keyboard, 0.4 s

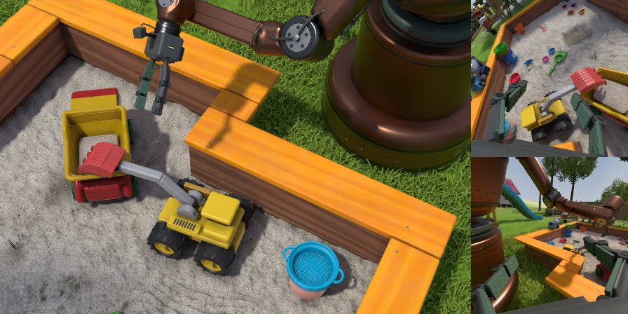R 141 1146 1536, 10 7 -99, -94 -33 -11, 138. L -196 1202 1016, -25 63 -74, -49 58 65, 100. Camera 1667, 2 81 58, 100 -2 0

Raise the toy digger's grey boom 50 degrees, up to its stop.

R> d1 f29 L> d2 f31
